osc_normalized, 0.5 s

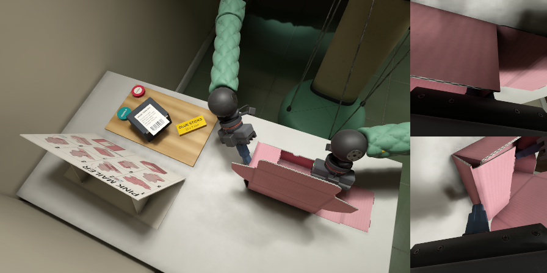R 813 -161 879, 32 61 -73, -11 79 60, 0. L 781 87 818, 46 7 -89, -15 99 0, 2. Base. Camera 1110 -48 1671, -34 -31 -89, -54 84 -9

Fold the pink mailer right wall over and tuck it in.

[-0.013, 0.099, 0.076, 0.076, -0.113, -0.082, 0.27, 0.002, -0.002, -0.002, 0.000, 0.000, 0.000, 1.00, 0.000, 0.000, 0.000]
